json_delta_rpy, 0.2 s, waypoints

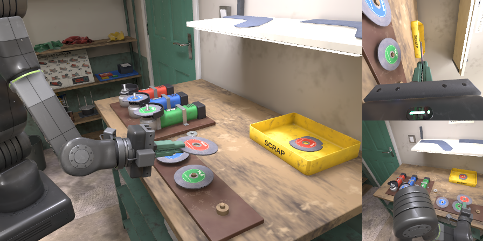R 339 -447 137, 93 -32 -20, 19 -7 98, 2. Base. Camera -54 -884 474, 62 67 -42, 71 -70 -7

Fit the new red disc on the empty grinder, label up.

{"arm": {"position": {"x": 20.4, "y": 59.5, "z": 0.3}, "rotation": {"roll": -0.5, "pitch": -1.0, "yaw": 0.5}, "grip": 0.00}, "base": {"forward": 0.0, "left": -0.1, "turn_left": 0.0}}
